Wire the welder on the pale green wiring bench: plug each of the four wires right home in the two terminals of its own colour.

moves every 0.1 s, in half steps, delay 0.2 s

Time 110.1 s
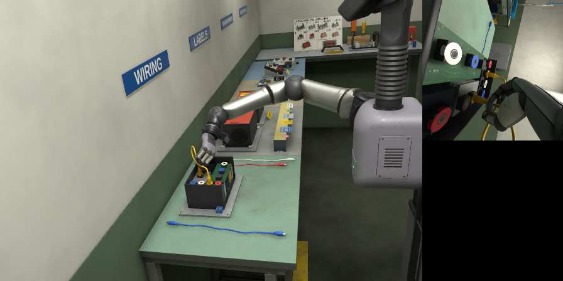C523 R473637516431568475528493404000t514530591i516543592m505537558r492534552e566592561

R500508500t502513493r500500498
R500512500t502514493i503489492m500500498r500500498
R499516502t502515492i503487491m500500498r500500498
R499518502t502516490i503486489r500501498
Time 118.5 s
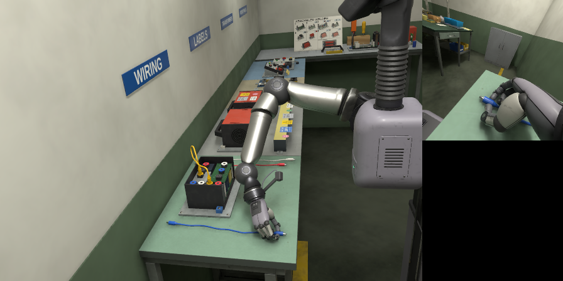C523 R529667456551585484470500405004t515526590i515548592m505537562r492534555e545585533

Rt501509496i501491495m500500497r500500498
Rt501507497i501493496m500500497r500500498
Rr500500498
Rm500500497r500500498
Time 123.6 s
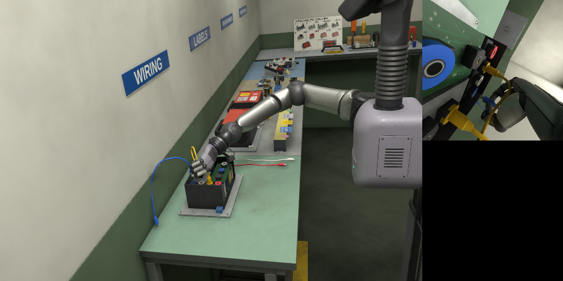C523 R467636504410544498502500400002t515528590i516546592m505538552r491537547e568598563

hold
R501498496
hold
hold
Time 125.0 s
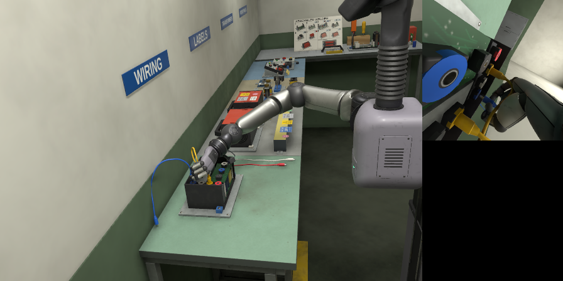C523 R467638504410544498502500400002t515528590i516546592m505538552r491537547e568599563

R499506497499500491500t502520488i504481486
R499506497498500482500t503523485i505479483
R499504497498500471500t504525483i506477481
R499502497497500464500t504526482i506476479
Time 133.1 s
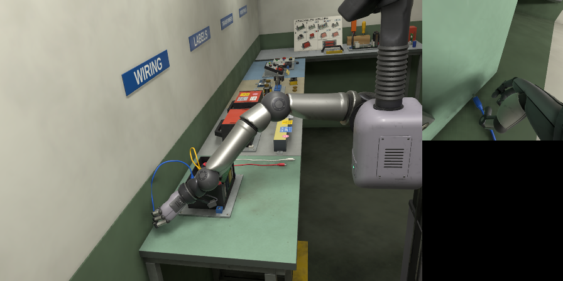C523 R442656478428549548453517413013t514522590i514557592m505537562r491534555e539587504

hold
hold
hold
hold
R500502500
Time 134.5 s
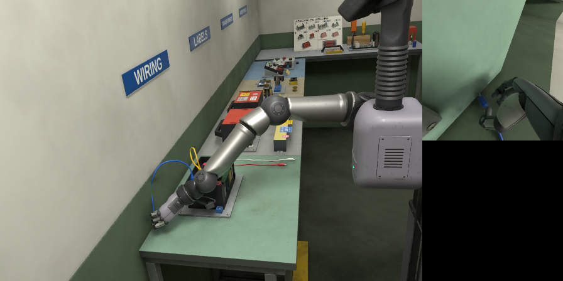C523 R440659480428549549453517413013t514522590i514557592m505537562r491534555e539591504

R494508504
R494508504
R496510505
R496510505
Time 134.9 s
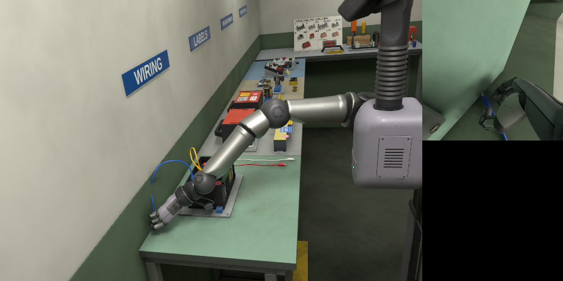C523 R438660481428549549453517413013t514522590i514557592m505537562r491534555e538593503

R496510505
R495508502
hold
hold
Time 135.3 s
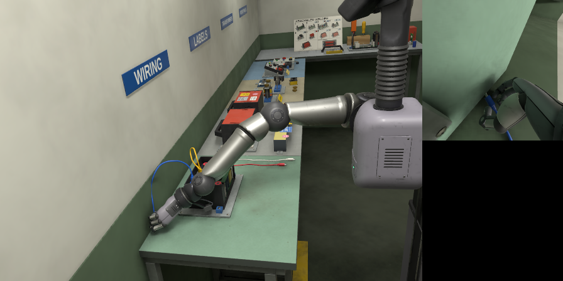C523 R437662482428549549453517413013t514522590i514557592m505537562r491534555e538595503

R500498500
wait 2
Rt501503500i501496500
Rt501504500i501495500
Ri501495500
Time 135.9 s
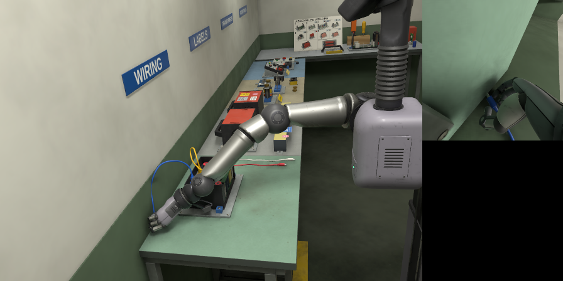C523 R437663482428549549453517413012t514522590i514557592m505537562r491534555e538596503

Rt500503500i500495500
Ri500495500
Rt500502500i500495500
Rt500500499i500498499
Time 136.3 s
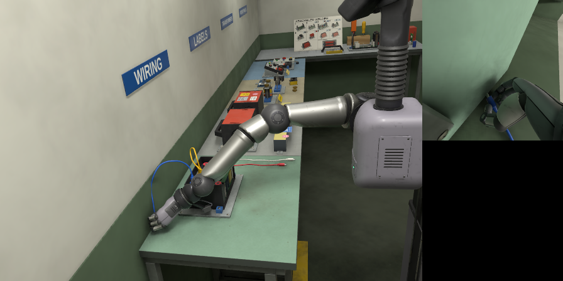C523 R437663482428549549453517413005t515526590i515551592m505537562r491534555e538596503

Rt501506497i502493496m500500498r500500498
Rt502512494i503488492m500500497
Rt502514493i503487492r500500497
Rt502514493i503487492m500500497
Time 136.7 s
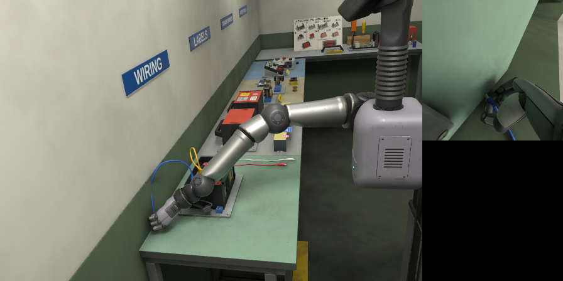C523 R437663482428549549453517413002t515527589i516548591m505537561r491534554e538596503

Rt502514494i503487493m500500497r500500498
Rr500500498
Rm500500497r500500498
hold
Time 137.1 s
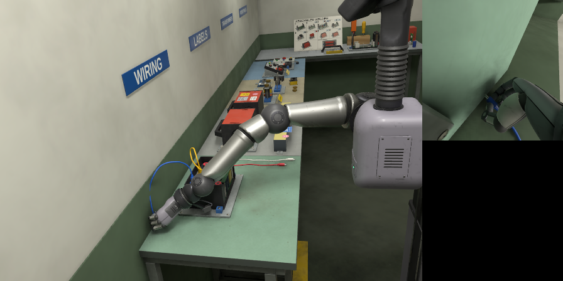C523 R437663482428549549453517413001t515529589i515547591m505537557r491534551e538596503

Rt502514493i503487491m500500498r500501498
Rm500500498r500501498
hold
hold
Rm500501499r500501498
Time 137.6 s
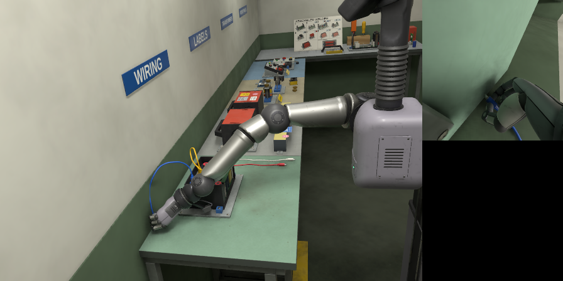C523 R437663482428549549453517413001t514529589i516547591m505537555r491535549e538596503

hold
hold
R506490496
R510482491499500497500
R518466481498500495500
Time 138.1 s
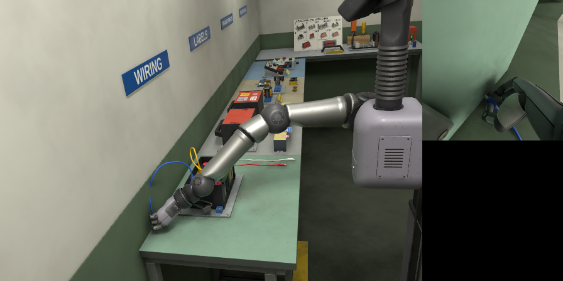C523 R437663482428549549453518413001t514529589i516547591m505538553r491536547e538596503

R530458473494500493500e508440497
R551454464489502489500e512424507
R572458460483504483500e518416516
R590468458476504478500e521416523
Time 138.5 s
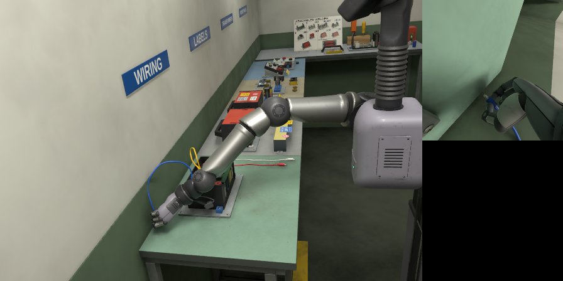C523 R440658479429552548454517413001t514529589i516547591m505538553r491536547e539590502

R601478456472504474500e524424531
R609486457470504473500
R611492458469504470500
R613500465471504469500
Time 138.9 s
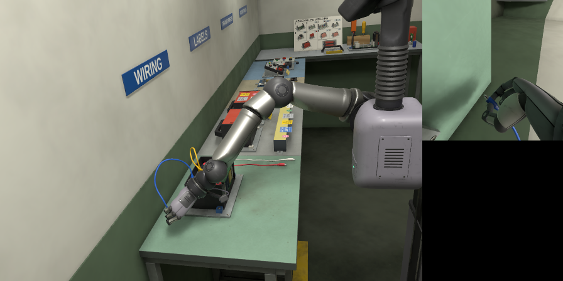C523 R457654471438568540453510412001t514529589i516547591m505538553r491536547e543575507

R614510472472504467500
R614518478474504468500e516480552
R612524482474504468500
R607526486476502469500
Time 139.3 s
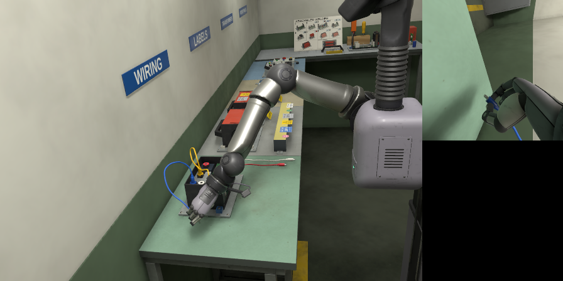C523 R475655466452583529453504412001t514529589i516547591m505538553r491536547e546568514

R599528488479502472500
R580534488483502478500
R559540491489502485500
R537538493495500491500
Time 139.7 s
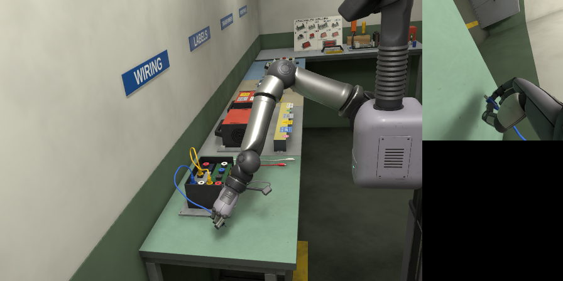C523 R492660463466592519452500412001t514529589i516547591m505538553r491536547e547569522

R521530495
R510518497
hold
hold
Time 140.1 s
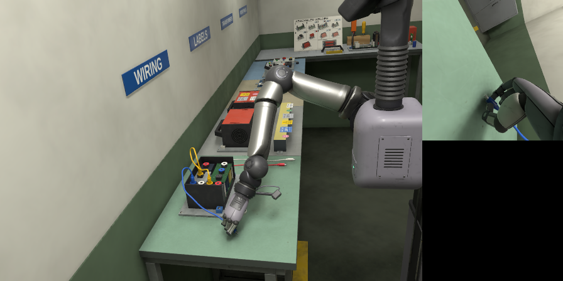C523 R497666463470594517452500412001t514529589i516547591m505538553r491536547e546574525

Rt504514493i503487492
hold
hold
hold
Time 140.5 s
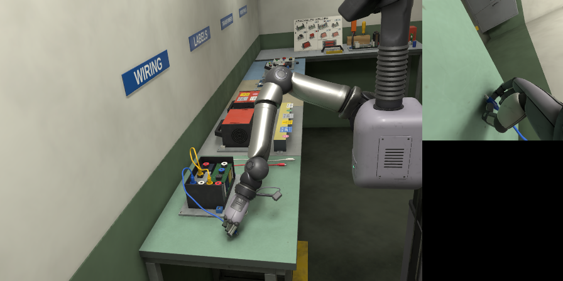C523 R497666463470594517452500412001t515529589i516547591m505538553r491536547e546574525

R501500498
hold
hold
Rt501507497i501493496
R501500498t500500501i500499500
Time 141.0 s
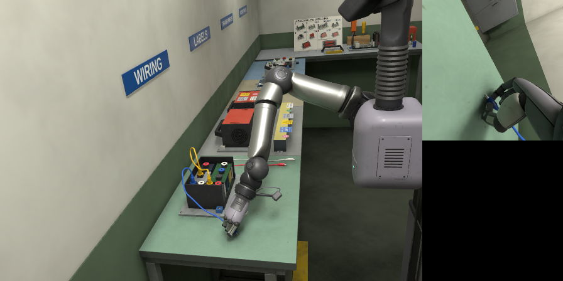C523 R497666463470594517452500412001t515529589i516547591m505538553r491536547e546574525

Rt500498500i500501500
R501500498499500497500t501498500i500502500
R501500498497500492500t501497499i500504499
R498500499493500486500t500493501i499510500m500499502r500499502
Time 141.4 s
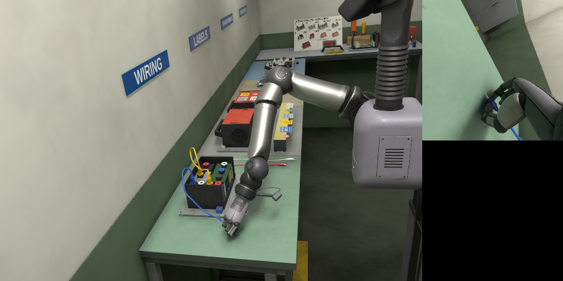C523 R497666463470594517452500412004t514526590i515549592m505538553r491536547e546574525

R497498501488502476500t499493501m500500505r500499504
R497498501482502469500t499496501m500500505r500499504
R493496502478502463500m500500505r500499505
R491494501475502460500m500500504r500499505
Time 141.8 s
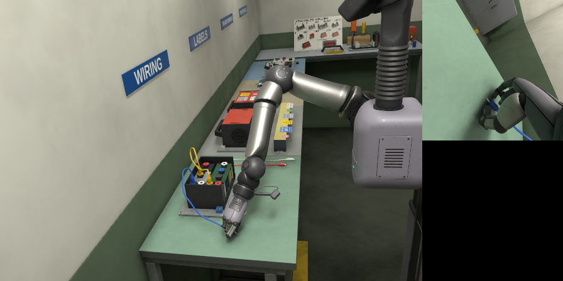C523 R497667463479597512451501413015t514520590i514558591m505537556r491535549e546570520

R491492501475504460500m500499504
R493492502477502461500
R497494503481502467500r500500501
R499496502485500473500
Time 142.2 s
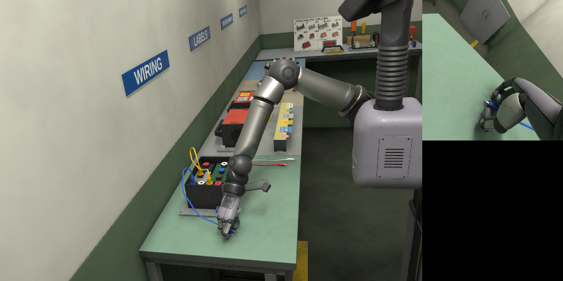C523 R496666462501600499450500413016t514520591i514559591m505537561r491534555e547565505

R502498501490500481500
hold
hold
hold
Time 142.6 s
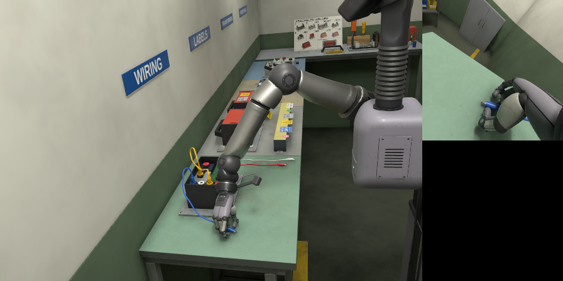C523 R496666463516598491450500414016t514520591i514559591m505536562r491534555e546568502

R500500500
hold
hold
hold
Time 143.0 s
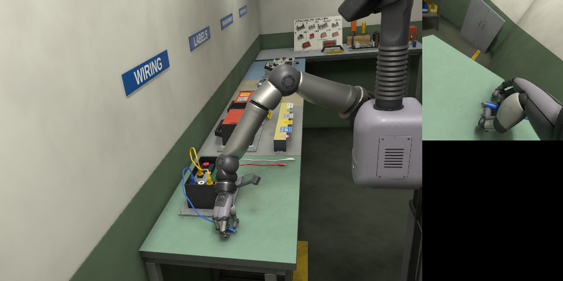C523 R497666463517598491450500414016t514520591i514559591m505536562r491534555e546568502

hold
hold
hold
R497498503501488503500e496508511
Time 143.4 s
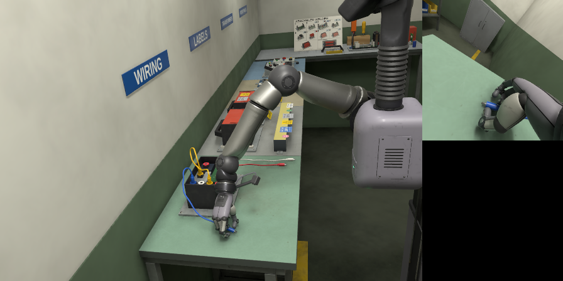C523 R496666463517598491450500414016t514520591i514559591m505536562r491534555e546568502

R493500506502474505500
R493500508502470505500e490520515
R493502506503474503500
R497500503501484503500
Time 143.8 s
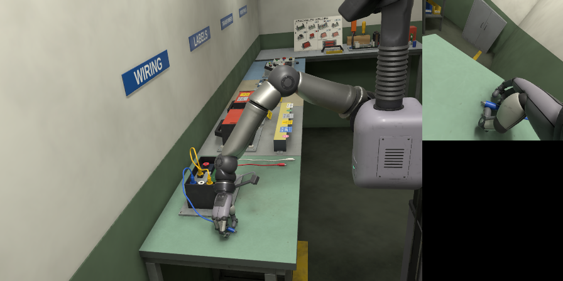C523 R496666463516598492457500410016t514520591i514559591m505536562r491534555e545570504

hold
hold
hold
Rt500504500i500496500
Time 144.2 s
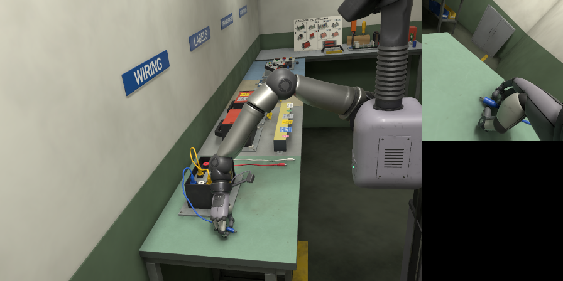C523 R495666464515599494465500406016t514520591i514559591m505536562r491534555e544571504

R503498499500498500500t500505500i500495500
hold
Rt501503500i501495500
R501498498i501495500
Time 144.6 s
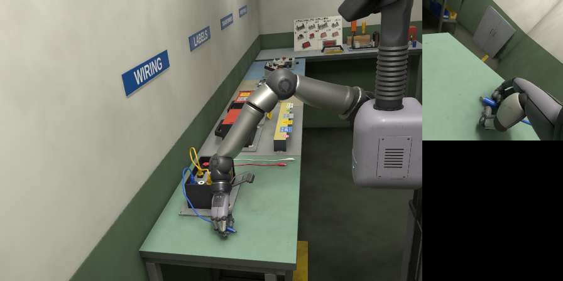C523 R495666464515599494466500406010t514524591i514555592m505536562r491534555e544571504

Rt501502500i501495500
Rt500502500i500495500
Rt500503500i500495500
Rt500503500i501495500
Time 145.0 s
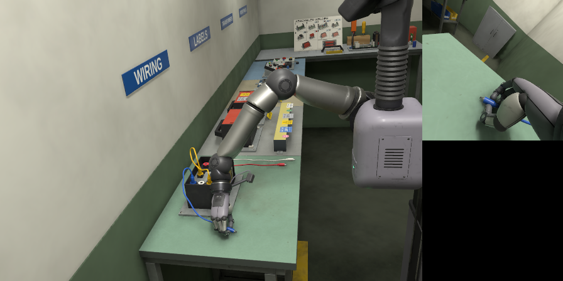C523 R495666464515599495466500406004t515526591i515549592m505536562r491534555e544571504

Rt500502498i501497498
Rt501508495i502492494m500500498r500500498
Rt501513492i502487491m500500497
Rt501514492i502487491r500500497
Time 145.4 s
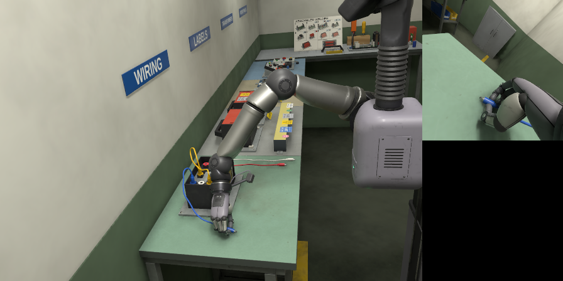C523 R495666464515599494466500406002t515527590i516547591m505536562r491534555e544571504

Rt502515492i502486491m500500497
Rm500500497r500500498
Rr500500498
Rt502515492m500500497r500500498
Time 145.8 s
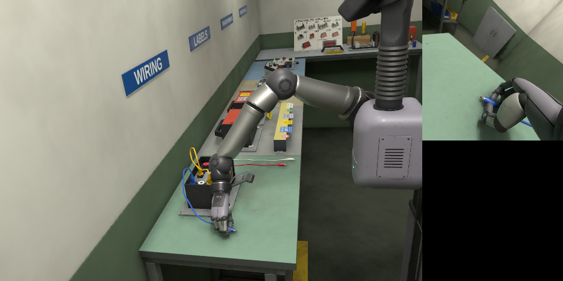C523 R495666464515599495466500406001t514528590i516546591m505536558r491534552e544571504

hold
Ri503486491m500500497r500501498
Rt502516492i503485491r500501498
R505490498t503519488i504482487m500501498
R512480498502502501500t502520488r500501498
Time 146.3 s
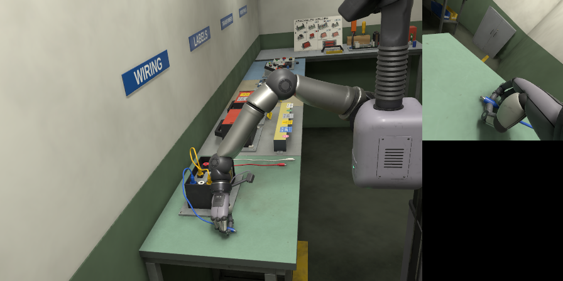C523 R495666464515599494466500406001t515528590i516546591m505536554r491534549e544571504

R518462503505504509500t503521487i505481486
R526446510510506517500r500501499
R531434519517508528500
R536428529523512535500
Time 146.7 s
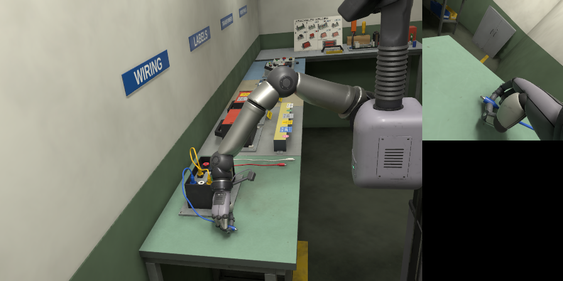C523 R496663464514599495465500406001t515528590i516546591m505537553r491535547e545568504

R532426538526514543500
R528430548528512550500
R520434553526508553500
R509440559525506557500
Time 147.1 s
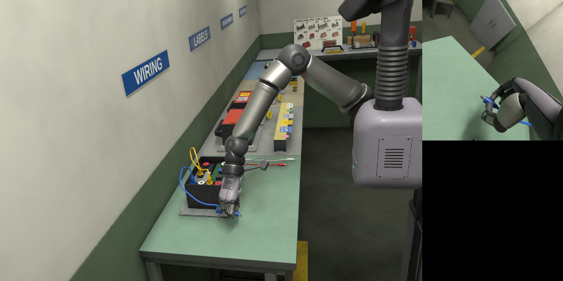C523 R501651470493599508458504409001t515528590i516546592m505537553r491536547e558550511

R497444563522504558500
R487450566517502560500e536540650
R481452570514500562500e534562649
R475456574512498563500
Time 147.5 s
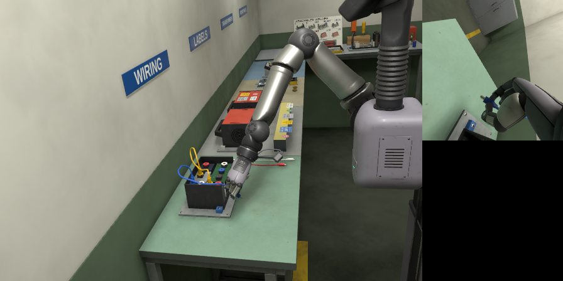C523 R501641480462590521455502411001t515528590i516546592m505537553r491536547e566549531

R473460584513492561500
R473464590513486559500
R476472598515474553500
R481480602517464545500
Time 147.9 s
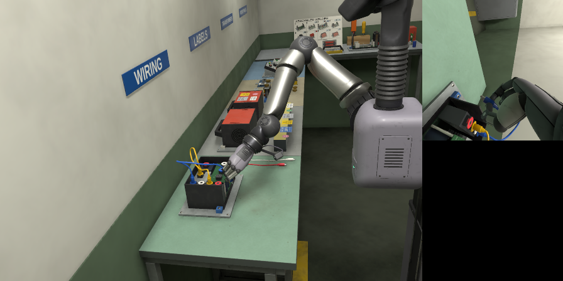C523 R496634492434571525458493410001t515528590i516546592m505537553r491536547e573562553

R486492602518456535500
R490502597519454527500
R494516586518456520500
R497528572516464515500
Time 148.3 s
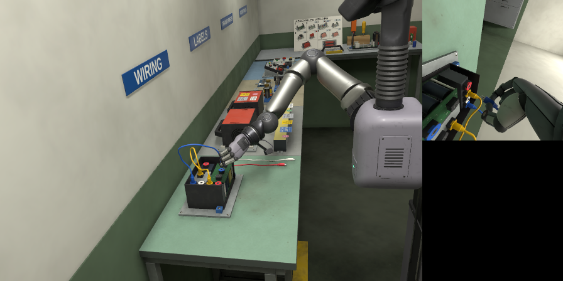C523 R492630508415550514479492403001t515528590i516546592m505537553r491536547e587578568

R500534554511474511500
R499532534
R500524515503492503500
hold
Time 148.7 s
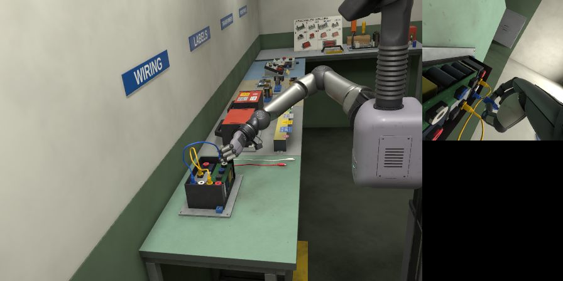C523 R491634519409542500499499400001t515528590i516546592m505537553r491536547e594594574

hold
hold
hold
hold
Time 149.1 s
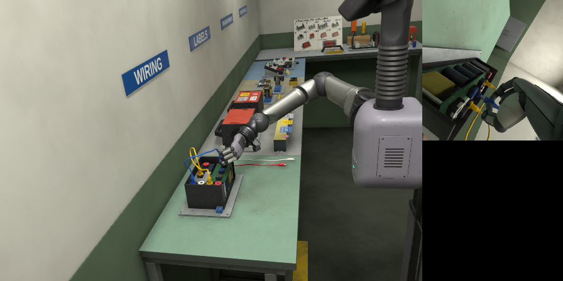C523 R491636520409541499502500400001t515528590i516546592m505537553r491536547e595596574

hold
hold
R500498496
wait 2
R499498497
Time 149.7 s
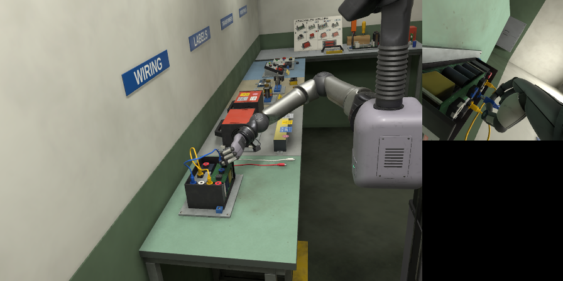C523 R491636520409541499501500400001t515528590i516546592m505537553r491536547e594596574

Ri505480485m500501500
hold
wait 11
R501502498497500501500
R500506500
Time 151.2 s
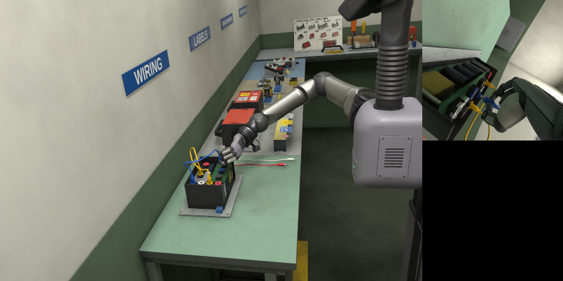C523 R491636520409541499501500400001t515528590i516546592m505538553r491536547e594596574

R500510500496500500500
R498512499
R499512497
R499512497t502521487i505480484
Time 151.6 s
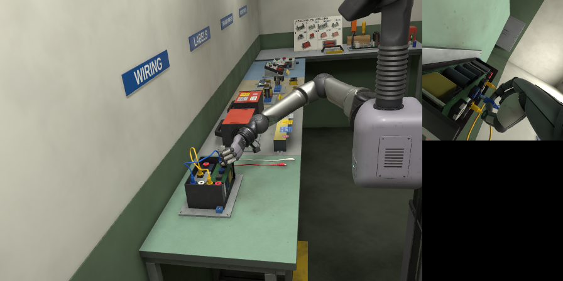C523 R491637521409541498501498400001t515528590i516546592m505538553r491536547e594598574

R503508499
R504506500
R504504500
R501504498501500498500
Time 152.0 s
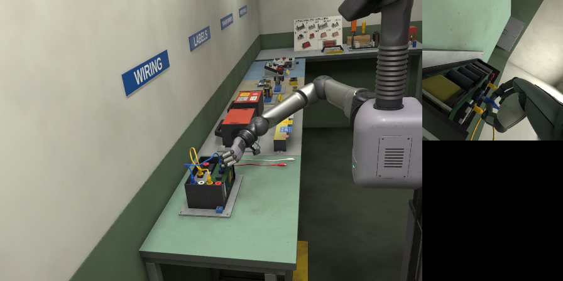C523 R491639520409541498502498400001t515528590i516546592m505538553r491536547e594599574

R501504498498500493500
R498502499497500486500
R500502500495500479500
R500502500494500476500
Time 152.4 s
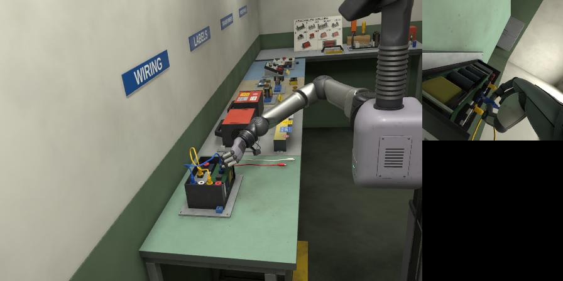C523 R491640520410543497501497400001t514528590i516546592m505538553r491536547e594598574

R500504500
R500508500497500490500
R502510501
R502508501
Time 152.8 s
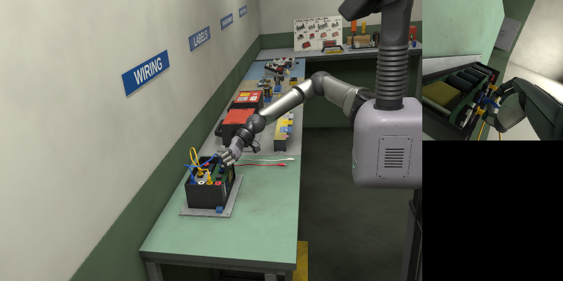C523 R491640520415552496501494400001t513528590i515546592m505538553r491536547e592594573

hold
hold
R502506501498498506500t505524484i506477479
R503508503496498511500t505525483i506476478
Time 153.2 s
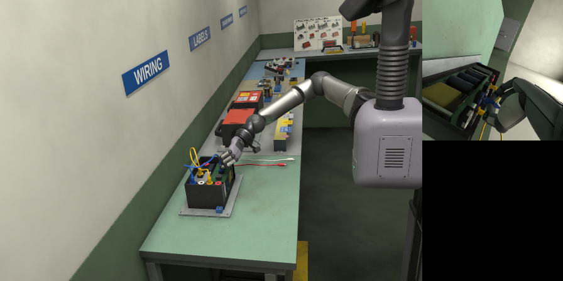C523 R491641520415552496501494400001t513529590i515546592m505538553r491536547e591595573

R504510506496500511500
R502514505
R502516507499500504500i506476477
R499520508497500501500
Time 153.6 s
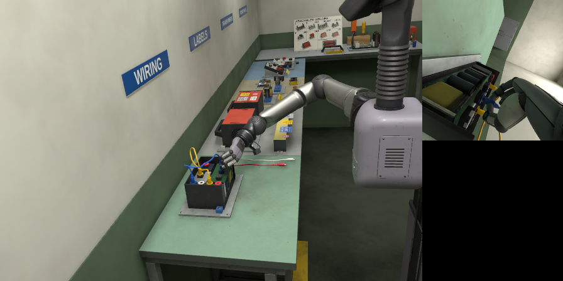C523 R491641521412547494502492400001t513529590i515547592m505538553r491536547e593599574

R499522508
R498524510
R498526510t507524482i507475478
R498522510
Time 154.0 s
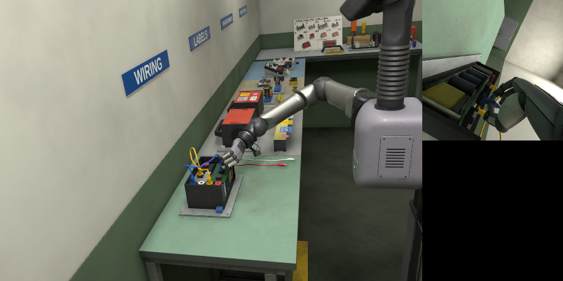C523 R491642521412547494502490400000t512530590i515548593m505538553r491536547e594601574

R498522510
hold
R498520510499500497500
hold
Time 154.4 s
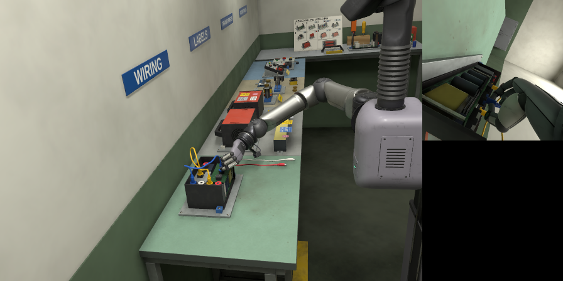C523 R491643521412546493502490400000t511531589i515549593m505538553r491536547e594601574

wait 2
R498522510
R498524510
hold
R498522510501502498500
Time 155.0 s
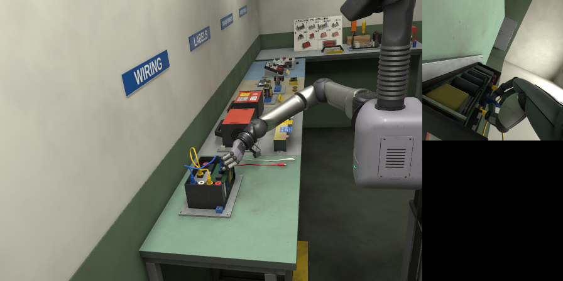C523 R491643521412546493503490401000t510532589i515549593m505538553r491536547e594602574

R498514506
R499504504
R500500500
R501494498
